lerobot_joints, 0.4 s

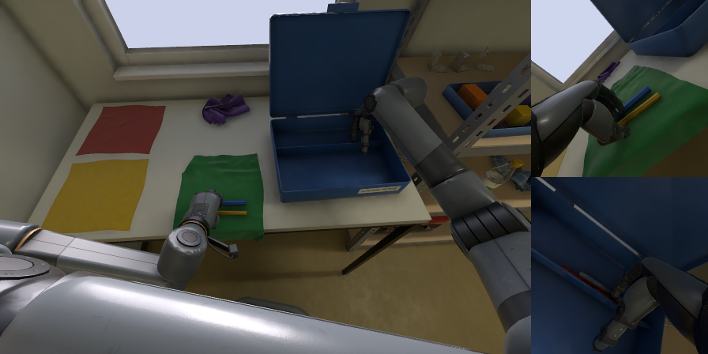R joints 45 31 -34 69 48 -71 14, 690 -193 844, -24 0 -97, 93 28 -23, 52, tips 22 -26 116, 24 50 124, 6 36 73, -12 33 68. L joints 21 76 -90 139 -32 -80 112, 363 195 823, 27 9 -96, -95 -13 -28, 27, tips 16 -25 123, 25 -68 124, 6 -69 125, -13 -41 61. Torso joints 656. Base. Head 10 56. Camera 120 12 1398, 55 10 -83, 17 -99 0
{"right_j1.pos": 45.2, "right_j2.pos": 31.2, "right_j3.pos": -34.3, "right_j4.pos": 69.5, "right_j5.pos": 47.7, "right_j6.pos": -71.0, "right_j7.pos": 13.5, "right_grip.pos": 55, "right_thumb_x.pos": 22.3, "right_thumb_y.pos": -25.8, "right_thumb_z.pos": 116.3, "right_index_x.pos": 23.8, "right_index_y.pos": 50.2, "right_index_z.pos": 123.6, "right_middle_x.pos": 5.6, "right_middle_y.pos": 35.9, "right_middle_z.pos": 73.2, "right_ring_x.pos": -12.4, "right_ring_y.pos": 33.2, "right_ring_z.pos": 67.9, "left_j1.pos": 21.2, "left_j2.pos": 75.6, "left_j3.pos": -90.3, "left_j4.pos": 138.8, "left_j5.pos": -31.7, "left_j6.pos": -80.1, "left_j7.pos": 111.6, "left_grip.pos": 28, "left_thumb_x.pos": 16.5, "left_thumb_y.pos": -25.3, "left_thumb_z.pos": 123.3, "left_index_x.pos": 25.5, "left_index_y.pos": -68.2, "left_index_z.pos": 124.3, "left_middle_x.pos": 5.6, "left_middle_y.pos": -68.7, "left_middle_z.pos": 124.5, "left_ring_x.pos": -13.3, "left_ring_y.pos": -41.1, "left_ring_z.pos": 61.2, "t1.pos": 655.9, "forward.pos": 0.0, "left.pos": 0.0, "turn_left.pos": 0.0, "pan.pos": 9.9, "tilt.pos": 56.0}

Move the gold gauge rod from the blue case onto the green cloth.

{"right_j1.pos": 45.3, "right_j2.pos": 31.2, "right_j3.pos": -34.3, "right_j4.pos": 69.3, "right_j5.pos": 47.7, "right_j6.pos": -71.0, "right_j7.pos": 13.5, "right_grip.pos": 55, "right_thumb_x.pos": 22.4, "right_thumb_y.pos": -25.8, "right_thumb_z.pos": 116.3, "right_index_x.pos": 23.7, "right_index_y.pos": 50.4, "right_index_z.pos": 123.6, "right_middle_x.pos": 5.6, "right_middle_y.pos": 35.9, "right_middle_z.pos": 73.1, "right_ring_x.pos": -12.2, "right_ring_y.pos": 32.6, "right_ring_z.pos": 68.1, "left_j1.pos": 19.6, "left_j2.pos": 72.9, "left_j3.pos": -91.1, "left_j4.pos": 136.1, "left_j5.pos": -39.2, "left_j6.pos": -82.9, "left_j7.pos": 114.1, "left_grip.pos": 37, "left_thumb_x.pos": 17.4, "left_thumb_y.pos": -17.1, "left_thumb_z.pos": 124.1, "left_index_x.pos": 25.9, "left_index_y.pos": -69.5, "left_index_z.pos": 124.3, "left_middle_x.pos": 5.6, "left_middle_y.pos": -69.5, "left_middle_z.pos": 124.5, "left_ring_x.pos": -13.3, "left_ring_y.pos": -40.1, "left_ring_z.pos": 66.2, "t1.pos": 655.7, "forward.pos": 0.0, "left.pos": 0.0, "turn_left.pos": 0.0, "pan.pos": 9.9, "tilt.pos": 56.1}
